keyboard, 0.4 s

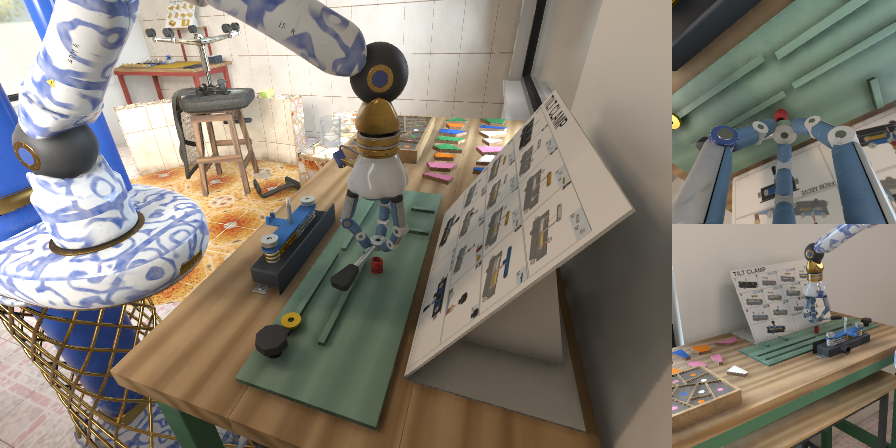R 50 323 479, 0 100 0, 99 0 14, 22, tips 0 -19 146, 17 9 146, -16 10 147. Base. Camera 1246, -3 52 85, 100 6 0

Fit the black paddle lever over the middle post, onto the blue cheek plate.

> a89 r47 w37 e42 x15 thumb 0 3 -2 index -4 -1 -3 middle 5 -3 -3
